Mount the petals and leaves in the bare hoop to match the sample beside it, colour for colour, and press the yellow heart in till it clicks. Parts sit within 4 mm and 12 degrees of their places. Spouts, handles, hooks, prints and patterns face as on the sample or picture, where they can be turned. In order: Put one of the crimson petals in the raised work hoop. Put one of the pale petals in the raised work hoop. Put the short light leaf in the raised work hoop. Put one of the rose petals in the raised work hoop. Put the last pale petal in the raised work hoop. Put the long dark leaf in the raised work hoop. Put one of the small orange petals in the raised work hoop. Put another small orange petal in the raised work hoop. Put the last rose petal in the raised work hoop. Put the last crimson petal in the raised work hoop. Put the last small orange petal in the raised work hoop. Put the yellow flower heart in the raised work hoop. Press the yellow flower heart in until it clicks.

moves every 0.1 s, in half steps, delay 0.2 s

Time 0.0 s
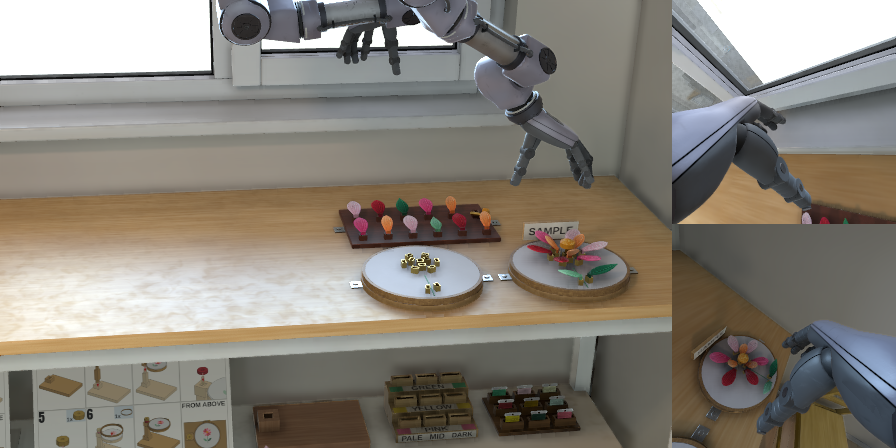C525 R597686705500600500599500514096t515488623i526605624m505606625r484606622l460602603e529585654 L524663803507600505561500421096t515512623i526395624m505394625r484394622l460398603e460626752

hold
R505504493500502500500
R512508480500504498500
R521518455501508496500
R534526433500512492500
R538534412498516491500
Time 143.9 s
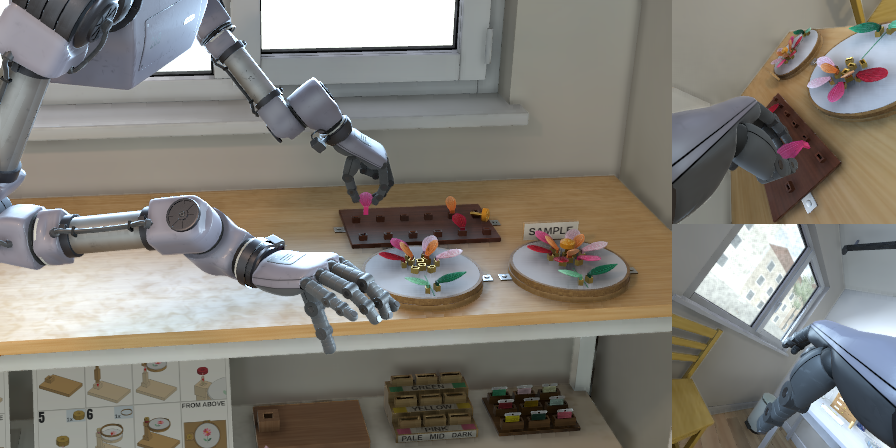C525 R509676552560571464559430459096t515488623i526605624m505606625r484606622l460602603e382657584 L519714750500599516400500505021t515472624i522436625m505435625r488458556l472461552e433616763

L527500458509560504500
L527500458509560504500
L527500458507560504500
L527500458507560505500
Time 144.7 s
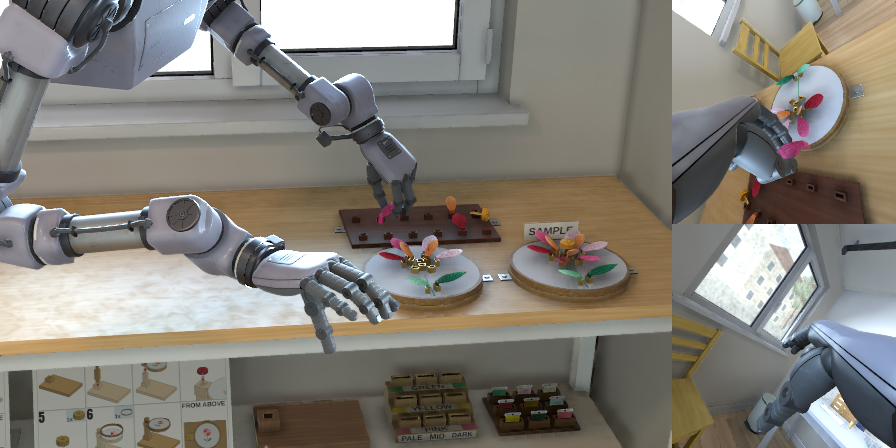C525 R509676552560571464559430460096t515488623i526605624m505606625r484606622l460602603e382657584 L530713733512596524436489576021t515472624i522436625m505435625r488458556l472461552e443623761

L524500460499562504500
L527498458497560504500
L526498460495560503500
L528500463495560503500
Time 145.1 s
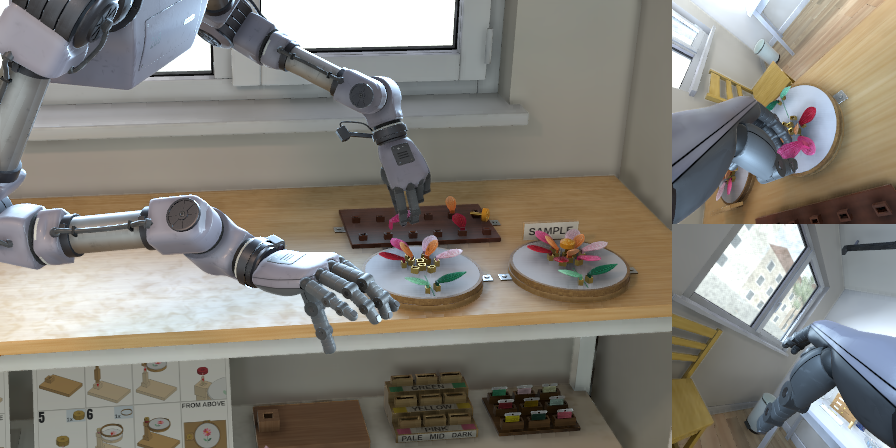C525 R509676552560571464559430460096t515488623i526605624m505606625r484606622l460602603e382657584 L535713725517597518474487596021t515472624i522436625m505435625r488458556l472461552e451631756

L528500463493560503500
L528500461493560503500
L528500461491560502500
L526502462491560502500
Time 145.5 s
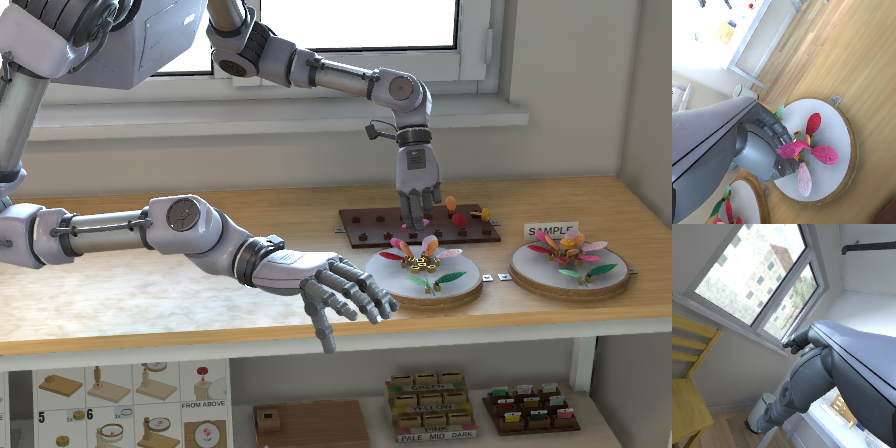C525 R509676552560571464559430460096t515488623i526605624m505606625r484606622l460602603e382657584 L541713716521598506516491598021t515472624i522436625m505435625r488458556l472461552e461642745

L527502465492560500500
L527500465490556498500
L523504468490550498500
L518510473492540498500
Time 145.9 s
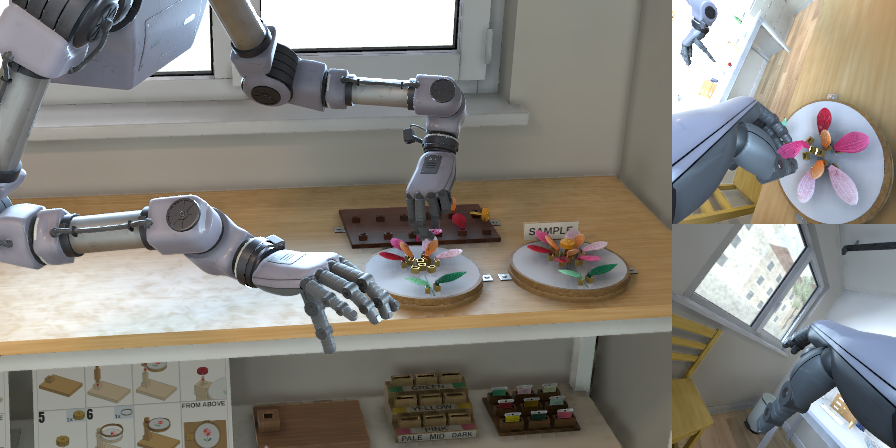C525 R509676552560571464559430460096t515488623i526605624m505606625r484606622l460602603e382657584 L547713708520598491556497583021t515472624i522436625m505435625r488458556l472461552e475649730

L511520484496526499500
L508528491498516500500
L503532496
L500528498
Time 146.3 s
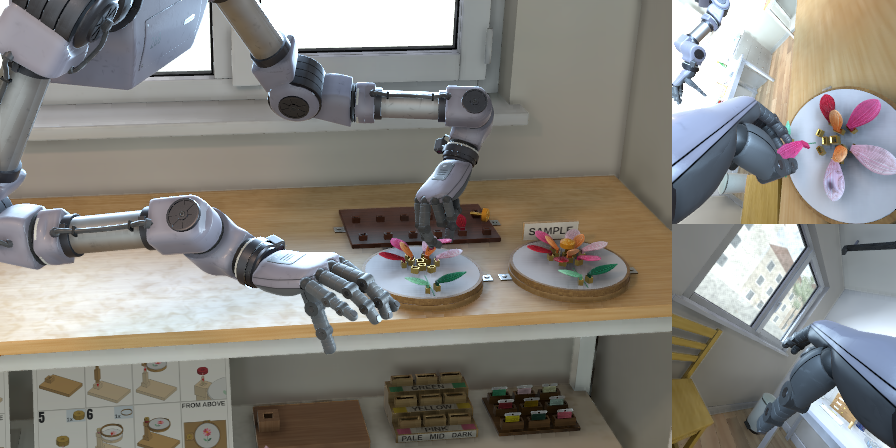C525 R509676552560571464559430460096t515488623i526605624m505606625r484606622l460602603e382657584 L551715702517596479577501564021t515472624i522436625m505435625r488458556l472461552e486651718

L500522500
L500512502
hold
L500502500
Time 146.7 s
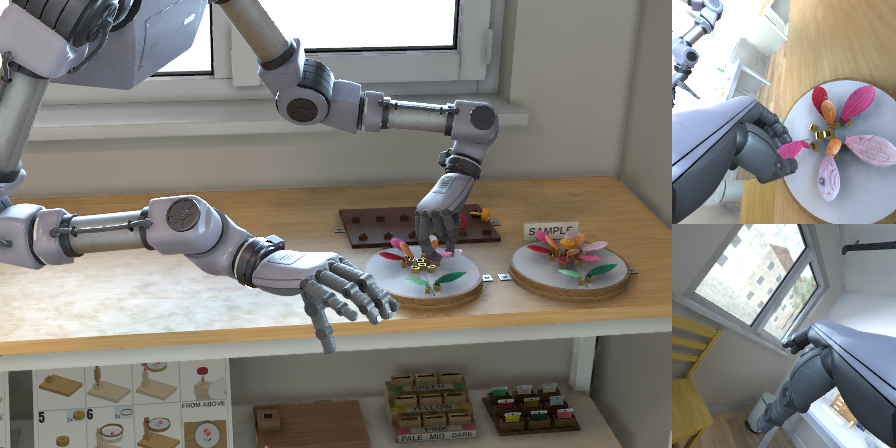C525 R509676552560571464559430460096t515488623i526605624m505606625r484606622l460602603e382657584 L551721701516596478579501561021t515472624i522436625m505435625r488458556l472461552e489651714

hold
L500500500
hold
hold
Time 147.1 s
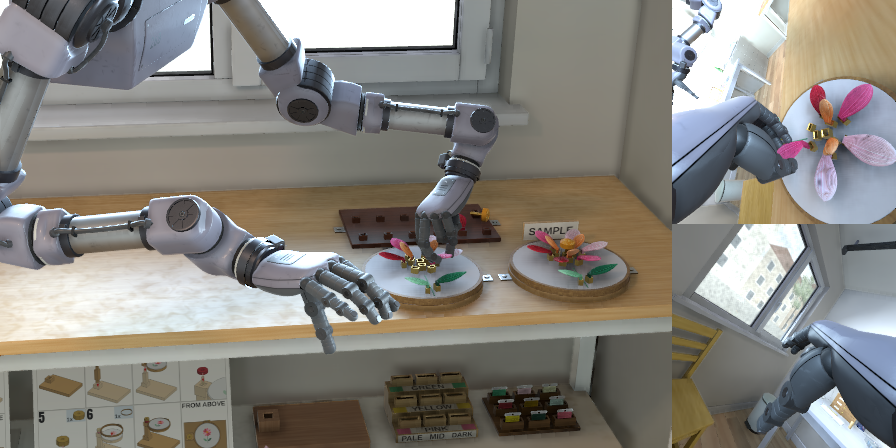C525 R509676552560571464559430460096t515488623i526605624m505606625r484606622l460602603e382657584 L551721701516596478579501561021t515472624i522436625m505435625r488458556l472461552e490651713

hold
L500502500502500502500
L500504500504502503500
L500506500
L500506500
L500506500
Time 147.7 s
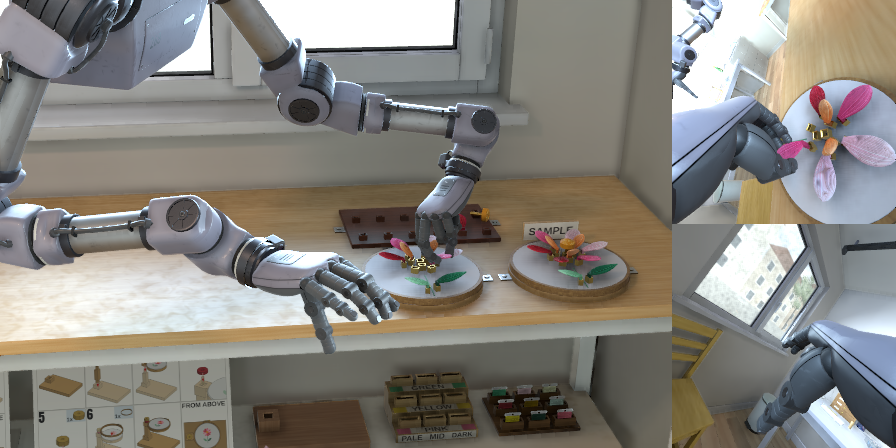C525 R509676552560571464559430460096t515488623i526605624m505606625r484606622l460602603e382657584 L551721701515597479579501561021t515472624i522436625m505435625r488458556l472461552e490651713

L500504498
hold
L498504500
L500504502495500497500
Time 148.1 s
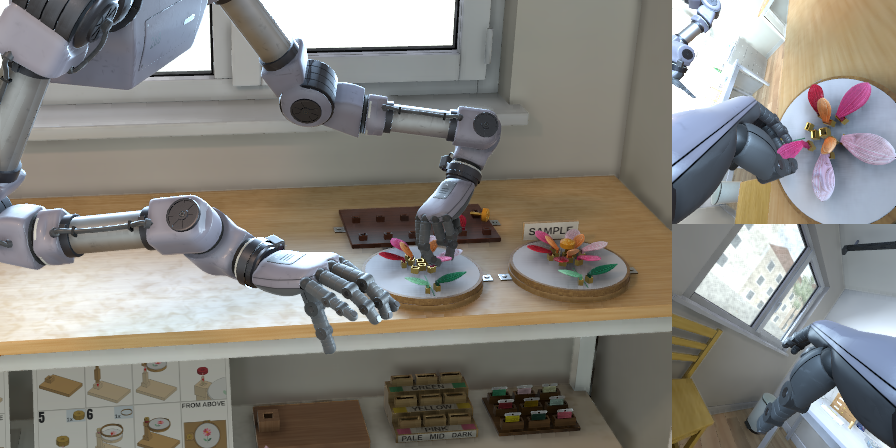C525 R509676552560571464559430460096t515488623i526605624m505606625r484606622l460602603e382657584 L551723701515597480579501561021t515472624i522436625m505435625r488458556l472461552e491651712

L500504502491500492500
L497504504489498492500
L497504504491500492500
hold
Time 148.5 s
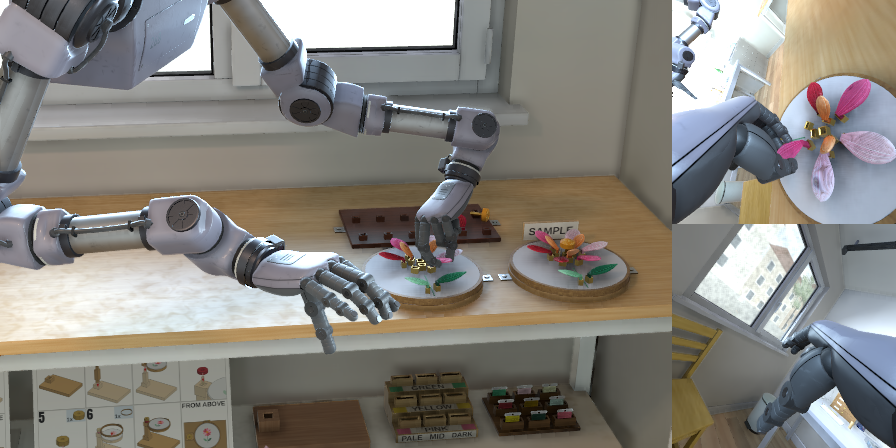C525 R509676552560571464559430460096t515488623i526605624m505606625r484606622l460602603e382657584 L551723701517596477579501561021t515472624i522436625m505435625r488458556l472461552e490651713

hold
L500500500498500500500
hold
hold
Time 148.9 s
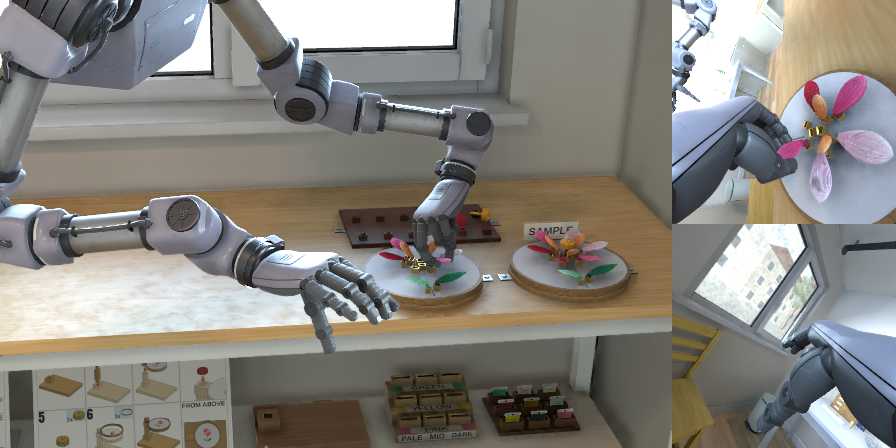C525 R509676552560571464559430460096t515488623i526605624m505606625r484606622l460602603e382657584 L551724701520594473579500561021t515472624i522436625m505435625r488458556l472461552e488651715

hold
hold
hold
L500502498
hold
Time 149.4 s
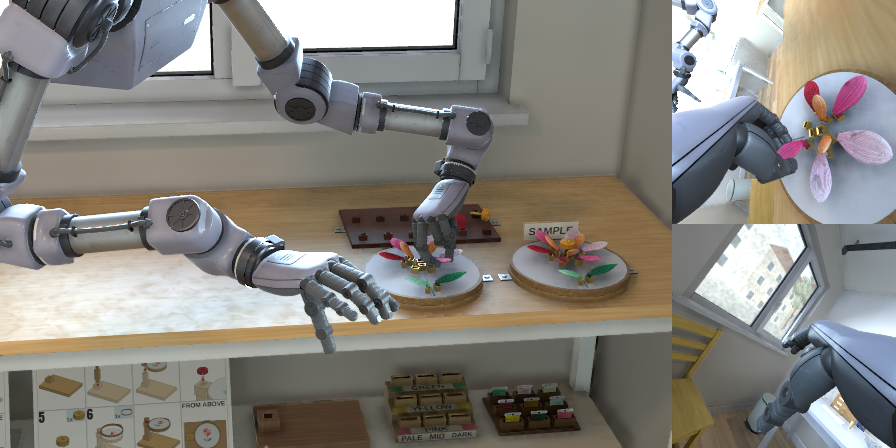C525 R509676552560571464559430460096t515488623i526605624m505606625r484606622l460602603e382657584 L551724701520594473579501561021t515472624i522436625m505435625r488458556l472461552e488651715

hold
hold
L500502500498500498500t503472490i499513496m500514494l500499499
L500504500495500497500t503470488i499514495m500515493
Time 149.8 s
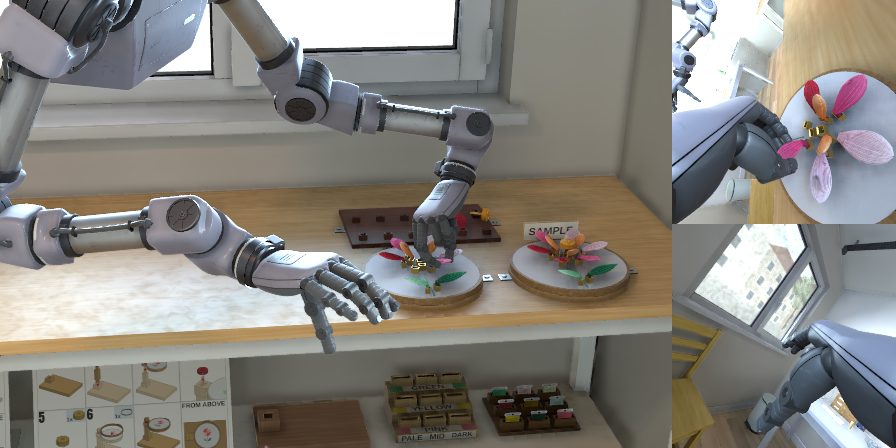C525 R509676552560571464559430460096t515488623i526605624m505606625r484606622l460602603e382657584 L551724701520594473579501561021t515472624i522436625m505435625r488458556l472461552e488651715

L500508502495500495500
L500508502495500495500
L500508500496500497500
L500508500
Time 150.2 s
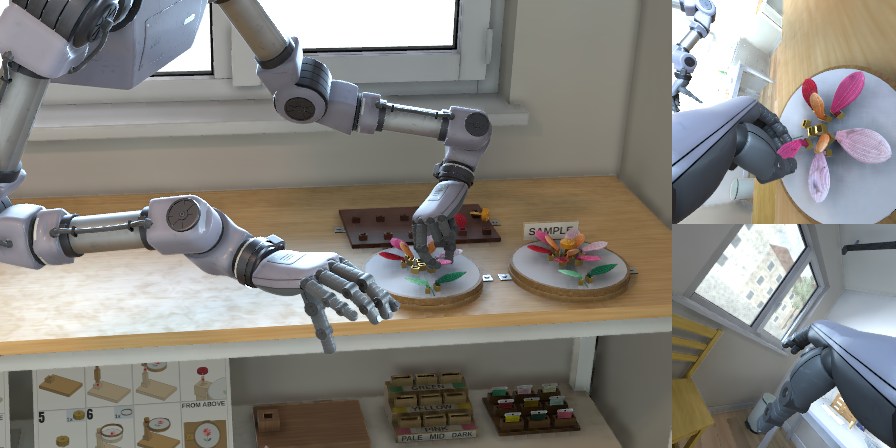C525 R509676552560571464559430459096t515488623i526605624m505606625r484606622l460602603e382657584 L551725701522593470579500561021t515471624i522436625m505435625r488458556l472460551e488651716

L500508500
L498508500
hold
hold
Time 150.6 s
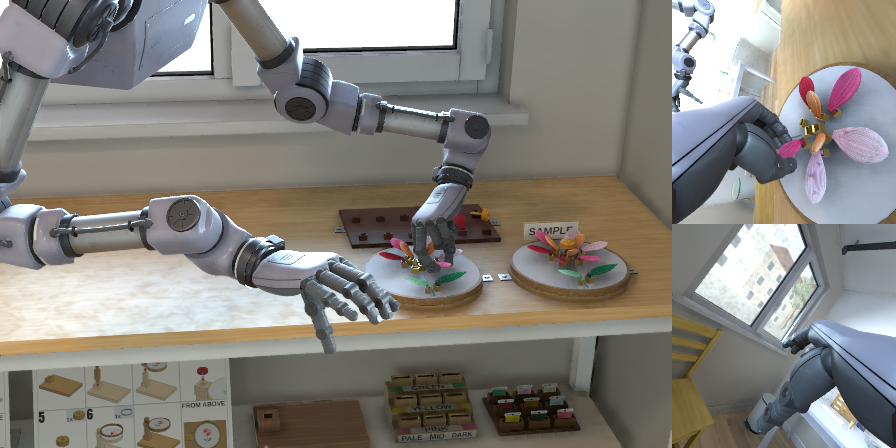C525 R509676552560571464559430460096t515488623i526605624m505606625r484606622l460602603e382657584 L551726701523592469579501561021t514471624i522436625m505435625r488458556l472460551e488651716

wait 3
L500500500
hold
Lt505471489m500516493r500499499
hold
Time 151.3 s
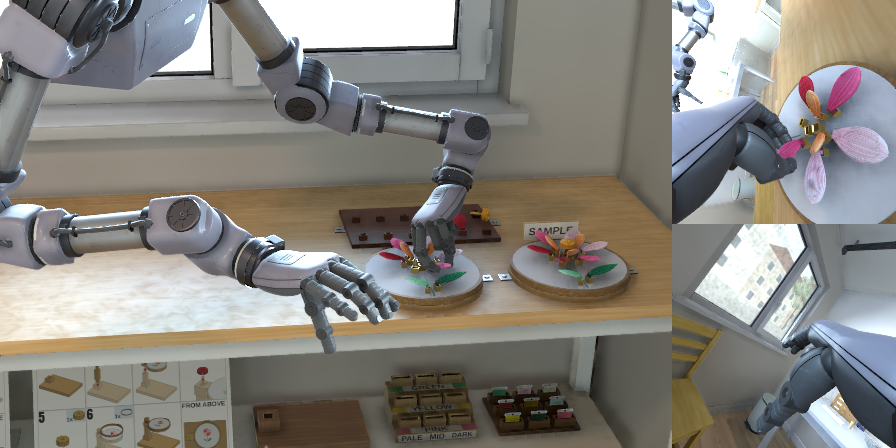C525 R509676552560571464559430460096t515488623i526605624m505606625r484606622l460602603e382657584 L551726701523592469579501561021t514471624i522436625m505435625r488458556l472460551e488651715

L500500500
hold
hold
hold
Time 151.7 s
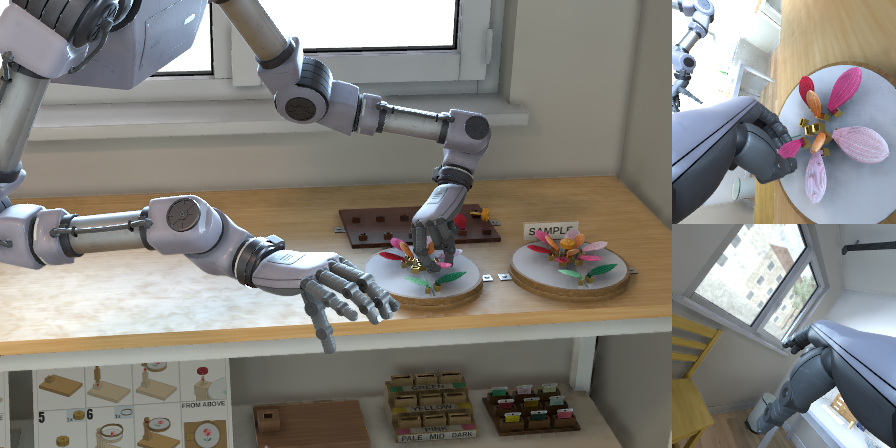C525 R509676552560571464559430460096t515488623i526605624m505606625r484606622l460602603e382657584 L551726701523592469579501561021t515471624i522436625m505435625r488457555l472460551e488651716

Lt503479493i499510497m500511495
L500502500t501494499i500503500m500503499
L500504500t500501500i500499500m500499500
hold
Li500499500
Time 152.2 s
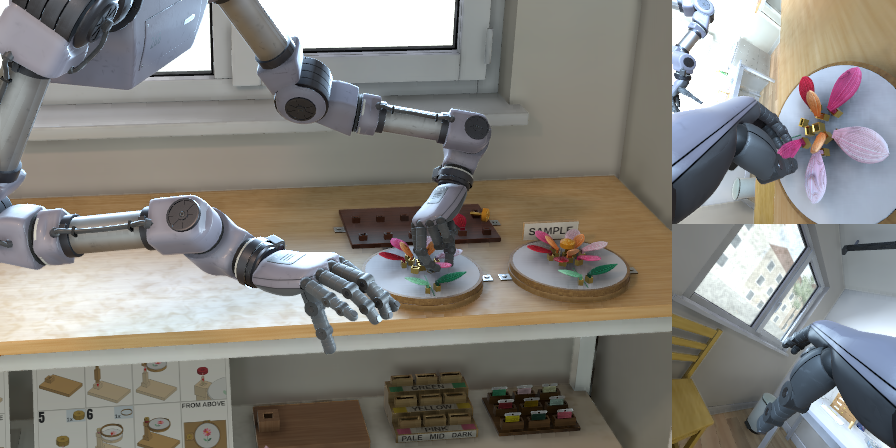C525 R509676552560571464559430460096t515488623i526605624m505606625r484606622l460602603e382657584 L551726701523592469579501561023t515472624i522435625m505434625r488457555l472460551e488651716

Lt500500499i500499500m500499500
Lt500501500i500498500m500498500
Lt500502500
L500496500t500501500
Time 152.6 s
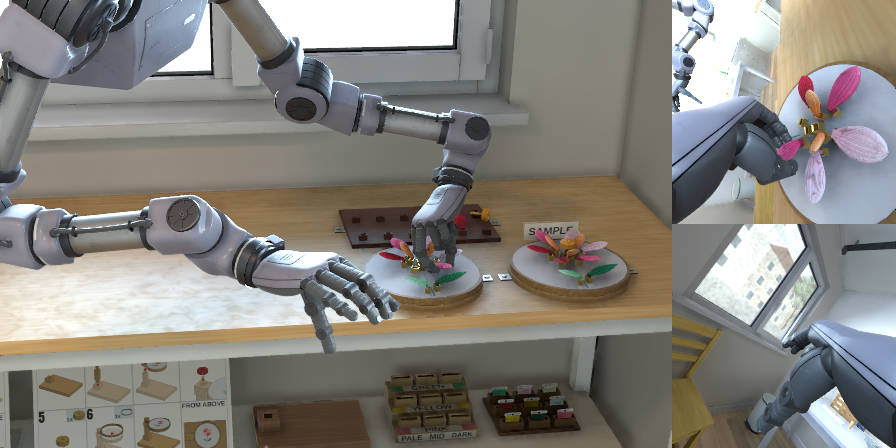C525 R509676552560571464559430460096t515488623i526605624m505606625r484606622l460602603e382657584 L551726701523592469579501561026t515474624i522433625m505432625r488457555l472460551e489651715

L500486500m500501500r500502503l500501503
L500476502m500501500r500503506l500501504
L499462504500496500500r500502507l500501504
L501452506500492500500t500502500i500497500m500497500r500501506l500501504
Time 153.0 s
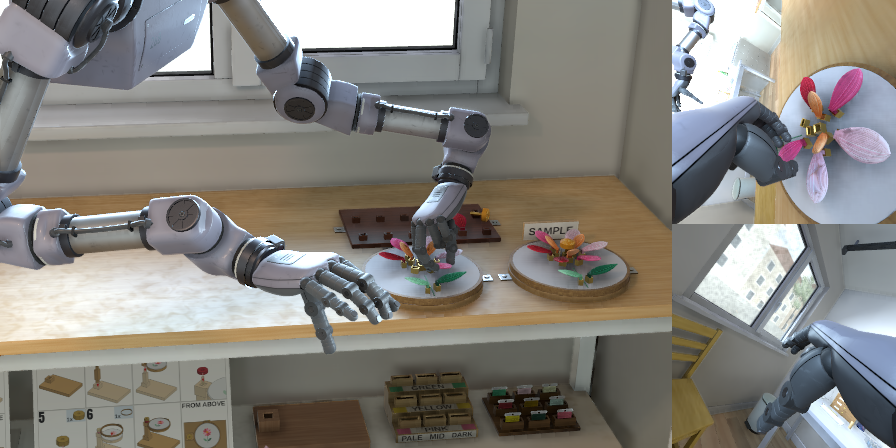C525 R509676552560571464559430460096t515488623i526605624m505606625r484606622l460602603e382657584 L551724701523592469579501561028t515475624i522432625m505432625r488458557l472460552e488651716

L503454517502478502500r500500504l500501504
L507468526502464502500r500500503l500501504
L509484536503452505500i500499500
L510494541503444505500
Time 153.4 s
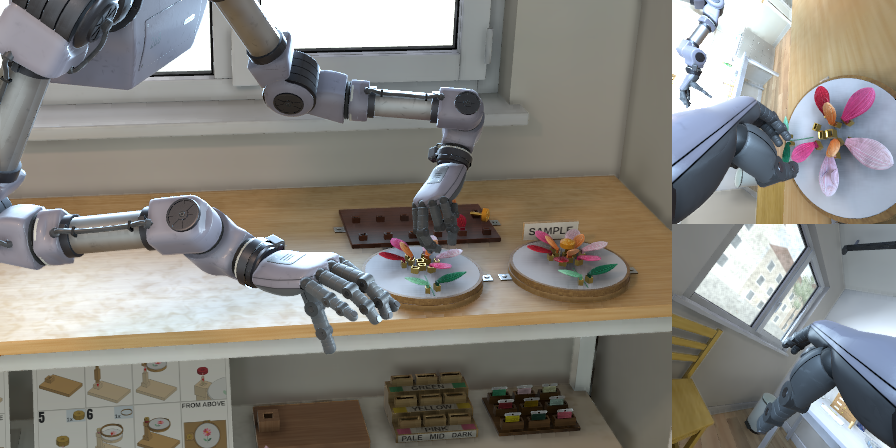C525 R509676552560571464559430460096t515488623i526605624m505606625r484606622l460602603e382657584 L551716704525593473572500569032t515477624i523430625m505429625r489460564l473462558e483650723

L510498543503438505500
L509500545501438504500
L511500547501438506500
L513500547501438506500
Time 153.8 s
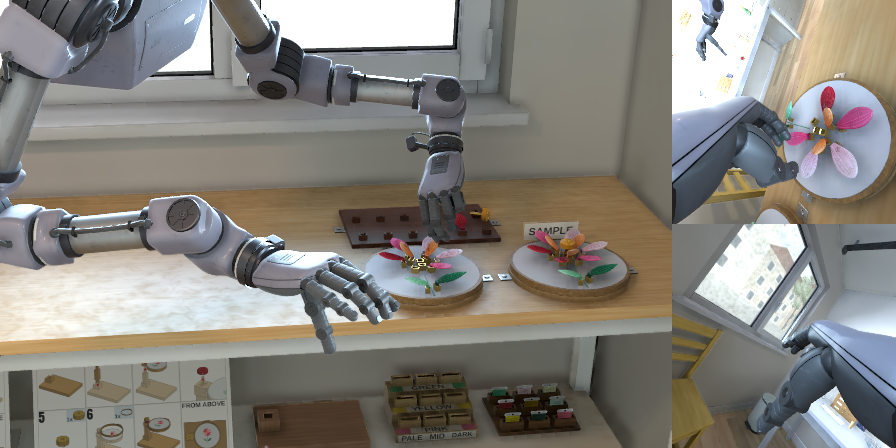C525 R509676552560571464559430460096t515488623i526605624m505606625r484606622l460602603e382657584 L553714712530594487540500592033t515477624i523429625m505429625r489460566l473462559e476647734

L515500546501438506500
L513500545501438504500
L513500545499438504500
L513500547499438506500
